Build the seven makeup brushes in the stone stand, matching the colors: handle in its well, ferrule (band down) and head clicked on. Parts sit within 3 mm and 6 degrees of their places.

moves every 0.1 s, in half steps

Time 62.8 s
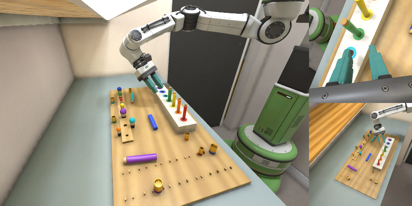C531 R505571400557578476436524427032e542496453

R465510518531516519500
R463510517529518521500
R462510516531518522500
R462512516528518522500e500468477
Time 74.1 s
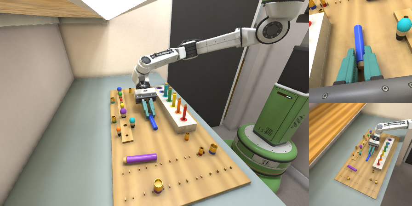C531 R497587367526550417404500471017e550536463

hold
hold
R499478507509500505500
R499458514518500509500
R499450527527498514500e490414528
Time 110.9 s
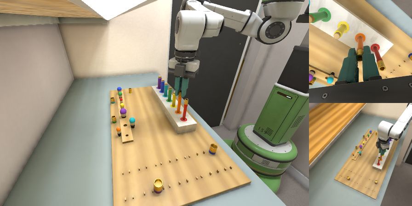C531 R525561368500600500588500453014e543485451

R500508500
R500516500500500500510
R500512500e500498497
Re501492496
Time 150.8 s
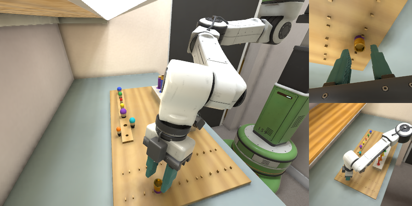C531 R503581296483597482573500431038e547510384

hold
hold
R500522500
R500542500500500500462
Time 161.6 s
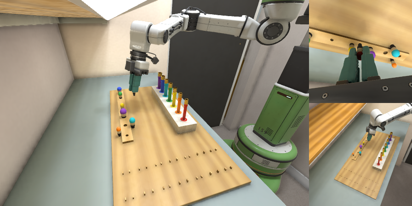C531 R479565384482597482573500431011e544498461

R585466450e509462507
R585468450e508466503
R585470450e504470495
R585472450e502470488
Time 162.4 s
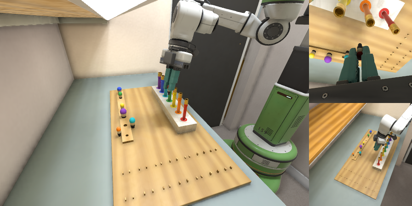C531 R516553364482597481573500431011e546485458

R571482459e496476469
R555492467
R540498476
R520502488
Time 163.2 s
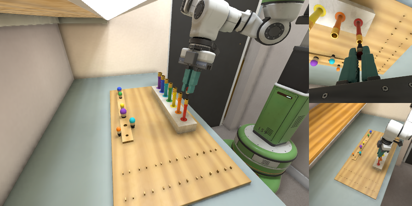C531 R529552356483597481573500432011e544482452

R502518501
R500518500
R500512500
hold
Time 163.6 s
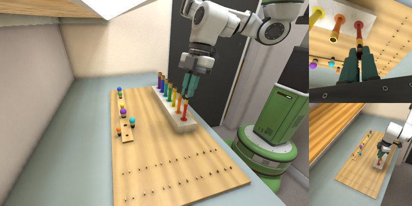C531 R529555356482597482573501432011e544484451

hold
hold
R500504500
R500510500
R500514500
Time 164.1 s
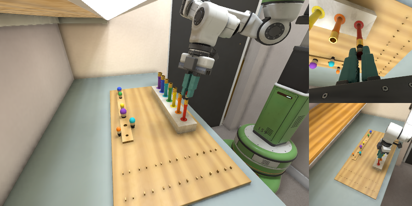C531 R528556356482597482573501432011e544485451

R502520501
R502522501
hold
hold
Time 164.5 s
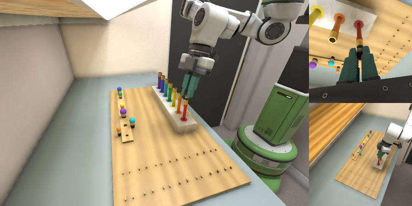C531 R528556356481596481573501432011e543485452

R503502502
R503488502e504484498
R502486501
hold
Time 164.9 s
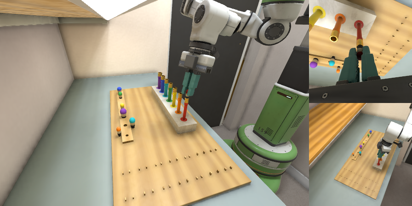C531 R529554356482597482573501432011e544483451

hold
hold
R500506500
R500512500501500498511
R500510500
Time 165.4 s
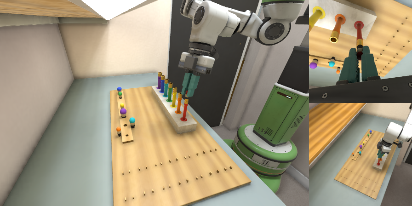C531 R529555356482597482573501432011e544484451

R500502500500500500500
hold
hold
hold
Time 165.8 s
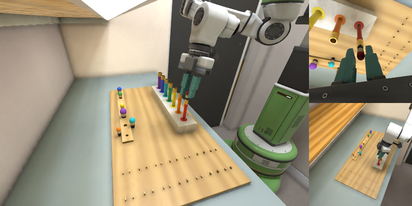C531 R529556356482597482573501432022e544484451

hold
hold
R481494485497498500500
R459490468495494503500
R437502450493490505500e486520466
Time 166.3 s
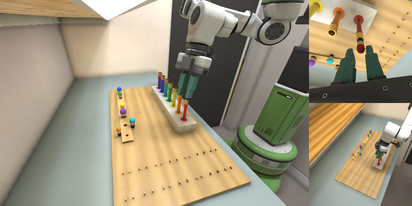C531 R524555353482596480574500433022e543485449

R419520441491488505508e482534455
R408532442491488505500e480548451
R402536450491488505500e484550456
R397538466489488507500e488550467
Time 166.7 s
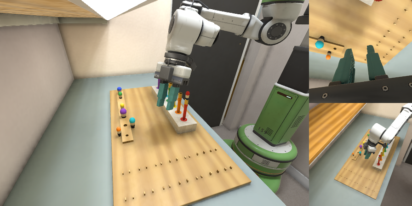C531 R506560341481594473580498440030e539494440

R394540482491488508500e492548475
R392540498491488508500e494552482
R394540505491488508500e497550485
R400538513491490508500e497548485
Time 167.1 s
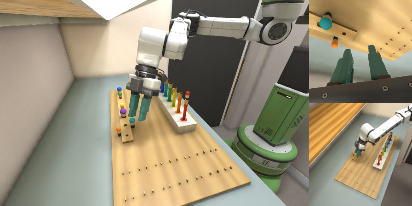C531 R484569339480591465585499447030e538504434

R416536512491490508500e496540479
R434532512492492507500e500532484
R457528509e500528484
R479516504498498503500
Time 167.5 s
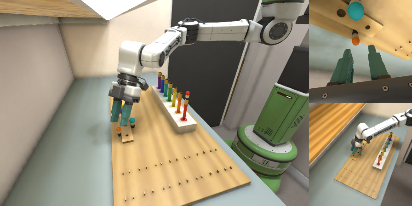C531 R470576341478589459588499452030e537512430

hold
hold
hold
R499514502
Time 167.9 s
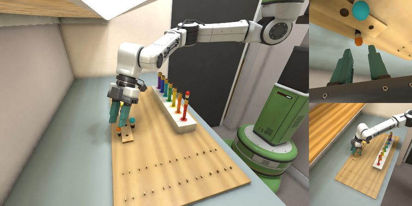C531 R469577341478588459588500452030e537512430

R499530502
R500536500
R501530498500500500470
R500522500
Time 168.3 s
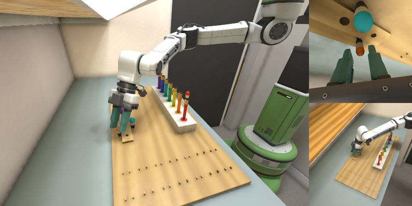C531 R469583341478588459588500452030e538517430

R500512500
hold
hold
hold
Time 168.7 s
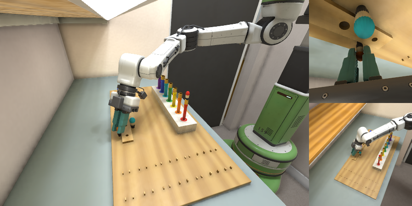C531 R469585341478588459588500452014e538518429

hold
R500478500
R503456502e498470512
R520438511e499456533
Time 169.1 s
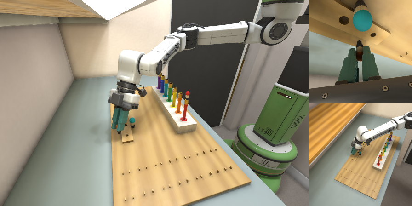C531 R469580342478588459588500452013e538515430

R542434518e502454552
R564432525
R580438531e511454576
R588444537e517450578
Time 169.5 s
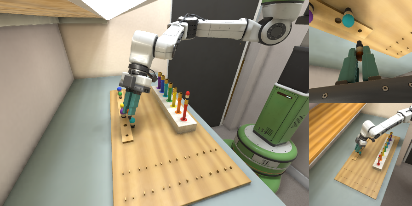C531 R481567347477588459588500452013e539505444

R591450539e521456576
R594456542e525462574
R596458543e528466571
R598464544e532468572
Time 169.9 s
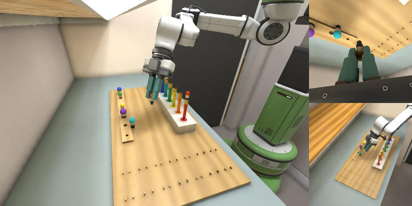C531 R500557355477588459588500452013e544496460

R595466545e533470562
R589470543e534472557
R578478539e531480551
R562488531e526486538
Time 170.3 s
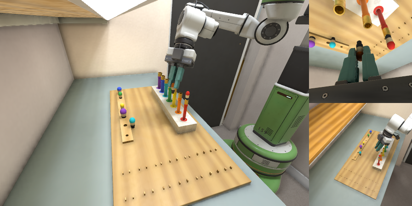C531 R519551365477588459588500452013e551491472

R544498522
R523500510
R508500503
hold
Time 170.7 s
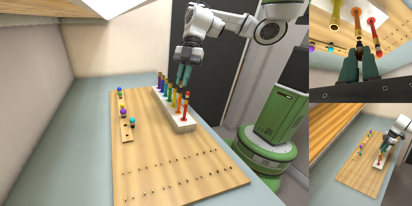C531 R525551368478588459588500452013e553490476

hold
R500506500
R501512498
R501516498
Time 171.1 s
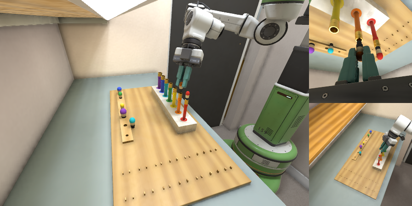C531 R525553367478588459588500452013e553491476

R502518501
R502512501
hold
R500506500
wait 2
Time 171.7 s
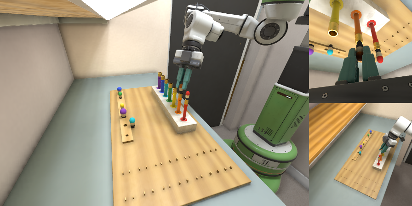C531 R525554367477588458588500453013e553493476

R499510502
R499516502
R500522500
R500526500
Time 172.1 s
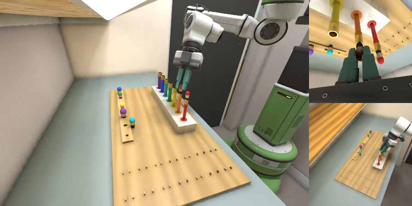C531 R525555367477588458588500453013e553494476

R500520500
hold
hold
R502504501
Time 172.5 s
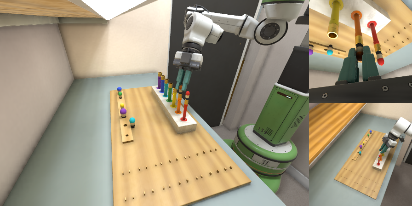C531 R525555367477588458588500453013e553495476

R500490503
R500488500
hold
hold
hold
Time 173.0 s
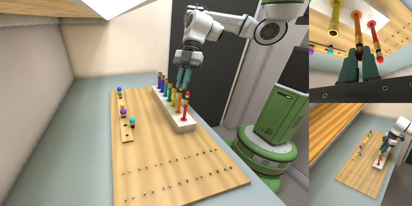C531 R525554368478588459588500452013e553493476

R500506500e500494497
R500512500500500500512e498500496
Re498504499
hold
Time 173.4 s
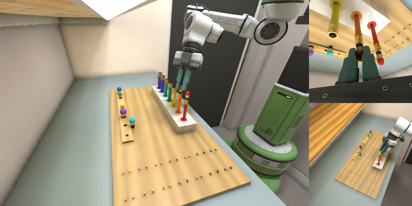C531 R525555367478588459588500452013e553493476

hold
hold
hold
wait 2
R504476501501504498500
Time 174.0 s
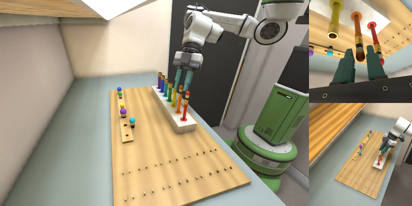C531 R525556367478588459588500452025e553493476

R502452504504508495500
R479440514508516493500
R449448523507524491508
R425474527507526491500e498472483
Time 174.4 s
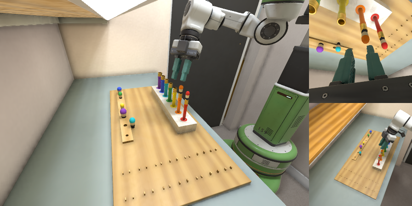C531 R520545370477591465582498443025e554484474

R411504529507522491500e491492480
R404524528508520493500e483510476
R406534528507520495500e480520474
R410540523505518497500e477526469
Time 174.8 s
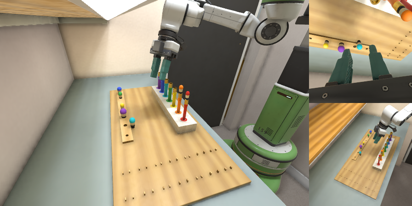C531 R501548376478594473572497431033e551485469

R410546520505518497500e475530464
R412552517505516497500e473536460
R416558515505516497500e472538455
R419562512507516498500
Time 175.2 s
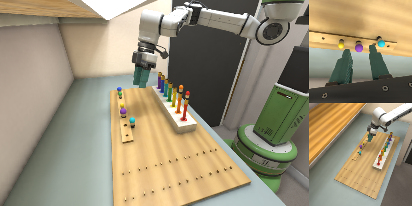C531 R482559380479596479563497422033e545492461

R421564509506514499500
R430562508506512499500
R440556508503512500500
R454546507503510500500
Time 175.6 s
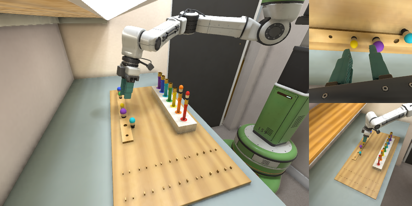C531 R467572382479597485555499416033e540502450

R469536506502506501500e491518473
R486520502e497504488
R496506502e498500496
Re498502499
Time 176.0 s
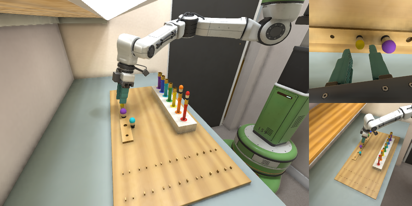C531 R463577382478597486553500415033e539505447

hold
hold
hold
R500514500
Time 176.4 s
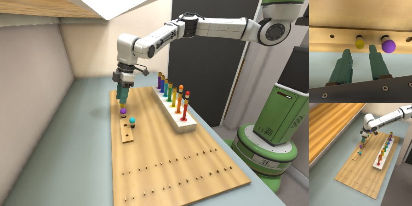C531 R463577382478597486553500415033e539505447

R500528500e498510496
R501534498
R503528500500500500467
R502524501
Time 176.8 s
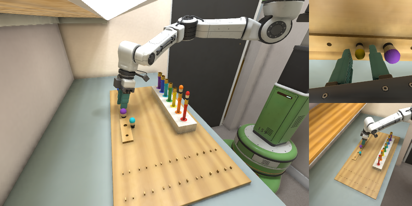C531 R463584382478597486553500415033e539508446

R499510502
hold
hold
hold
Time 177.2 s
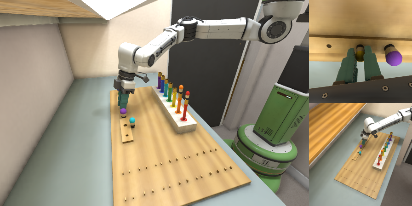C531 R463585382478597486553500415017e539509446

hold
hold
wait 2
R500478500
R504456498
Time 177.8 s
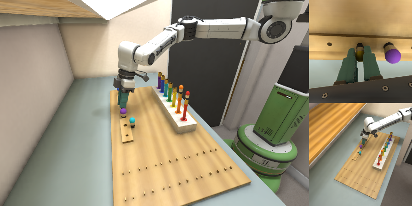C531 R463583382478597486553500415016e539508446

R521440499e503458518
R544438499e509448533
R567438500
R583442495
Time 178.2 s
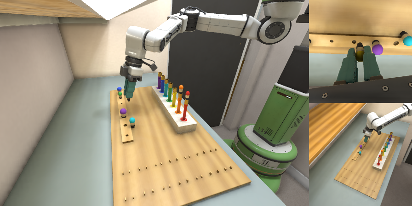C531 R474569382478596486553500415016e541498453

R590446493e522450546
R593450495e523450541
R595454496e524452537
R596456495e525456536
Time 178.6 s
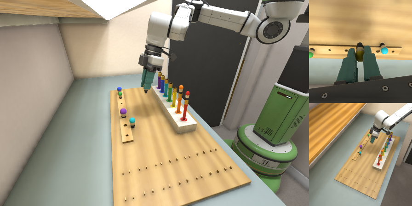C531 R493559381478596486553500415016e546488462

R598460496e525460530
R598462499e524460524
R592470499
R584476498
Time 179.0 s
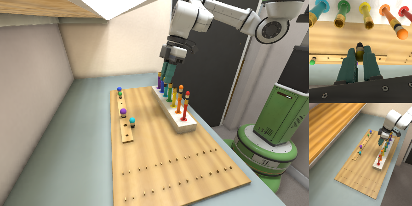C531 R513552381478596486553500415016e552479469

R565486498
R545496498
R524500499
hold
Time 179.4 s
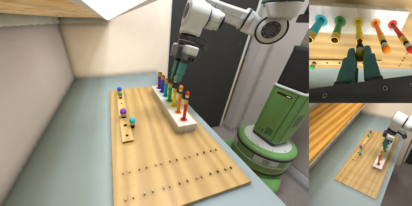C531 R521551380478597486553500415016e554478471

hold
hold
hold
R500506500e499496494
R501514498501500498500
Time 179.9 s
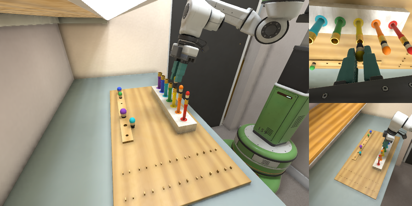C531 R521552381478597486553500415016e554477471

R501518498
R500518500
R500512500
hold
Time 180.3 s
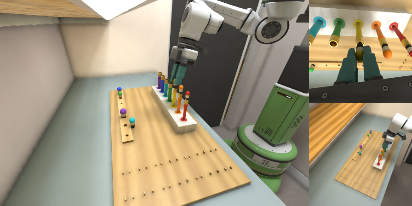C531 R521554380479597486553500415016e553479470

hold
hold
R502510501
R502516501
R502522501
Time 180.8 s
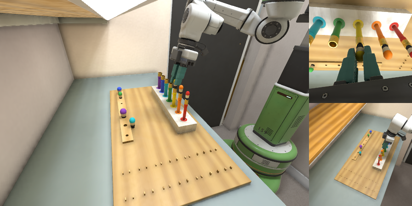C531 R521555380478597486553500415016e553479470

R502526501
R500522500
hold
hold
R503504502
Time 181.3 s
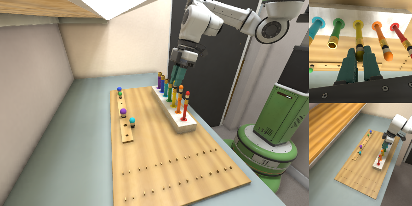C531 R521556380478597486553500415016e552480470

R503490502
R500488500
hold
hold
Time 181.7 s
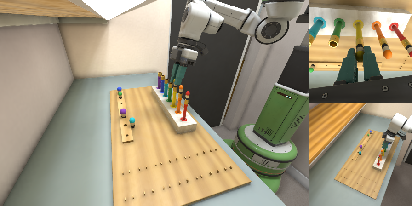C531 R521554380479597487553500415016e553479470

hold
R502506501
R502512501500500500511
hold
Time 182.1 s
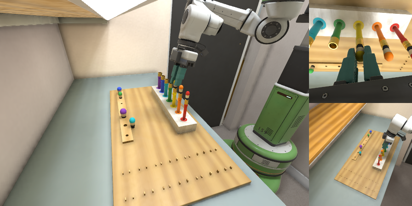C531 R521555380479597487553500415016e552480470

hold
R500502500
hold
hold
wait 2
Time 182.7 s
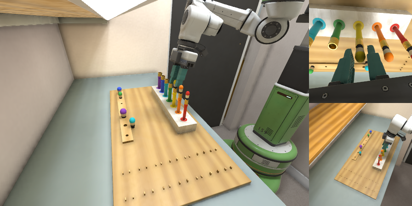C531 R521556380479597487553500415027e552480470

R483488492e497490488
R462480483e492488475
R433490478e482502468
R413506481499500502508e475524464
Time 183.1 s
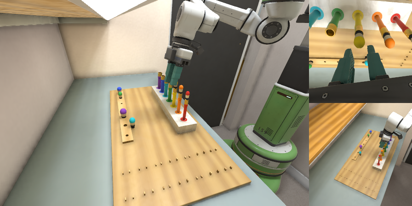C531 R514553377479597487553500415027e550479466

R403520494e477532471
R404526508e480534477
R406528525e486532486
R410530539
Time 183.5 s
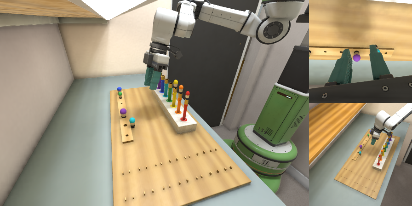C531 R493558378479597486553500415035e546486461

R416532551
R421532557
R423532564e496532505
R426530567e498526503
